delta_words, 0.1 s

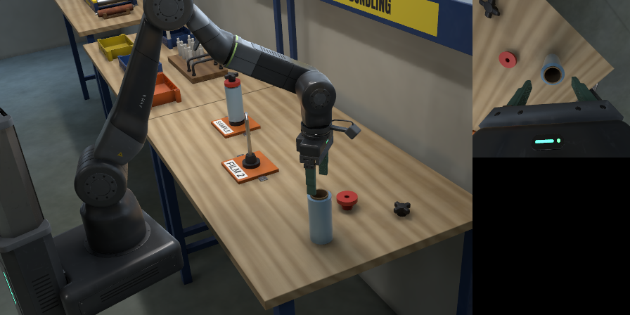R 115 730 1179, -2 100 1, -41 0 -91, 82. Base. Camera 901, -5 48 87, 99 11 0

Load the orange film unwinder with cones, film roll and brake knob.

R right 2 down 4 near 6 tipnear 1 tipright 1 B500500500
